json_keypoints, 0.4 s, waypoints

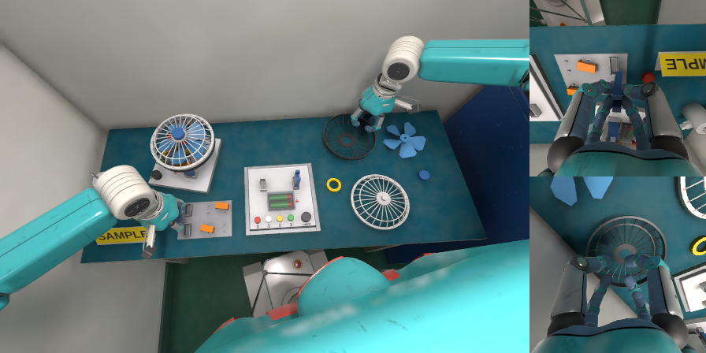R 485 -295 96, -1 1 -100, 0 100 1, 30, tips 0 -22 123, 21 0 123, 0 21 123, -21 0 123. L 359 282 100, 0 0 -100, -51 86 0, 12, tips 0 12 121, 13 0 122, 0 -14 122, -14 0 122. Base. Camera 168 91 694, 37 -9 -93, -29 -96 -2
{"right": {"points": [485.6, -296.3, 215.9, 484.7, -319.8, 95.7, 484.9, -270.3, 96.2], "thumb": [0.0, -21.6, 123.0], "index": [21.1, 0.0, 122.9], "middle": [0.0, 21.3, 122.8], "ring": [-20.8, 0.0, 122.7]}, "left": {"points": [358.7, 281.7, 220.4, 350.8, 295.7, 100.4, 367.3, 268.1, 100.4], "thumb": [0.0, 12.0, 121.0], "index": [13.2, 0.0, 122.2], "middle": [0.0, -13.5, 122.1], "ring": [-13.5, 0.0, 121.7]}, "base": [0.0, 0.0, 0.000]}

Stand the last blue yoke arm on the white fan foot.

{"right": {"points": [485.9, -296.6, 215.6, 485.1, -320.3, 95.3, 485.2, -270.2, 95.9], "thumb": [0.0, -22.0, 123.1], "index": [21.3, 0.0, 123.1], "middle": [0.0, 21.4, 123.0], "ring": [-21.0, 0.0, 123.0]}, "left": {"points": [388.5, 128.7, 235.3, 383.3, 136.3, 115.2, 393.7, 119.2, 115.4], "thumb": [0.0, -13.9, 100.5], "index": [-24.6, 0.0, 86.4], "middle": [0.0, 24.6, 86.1], "ring": [23.1, 0.0, 87.8]}, "base": [0.0, 0.0, 0.001]}
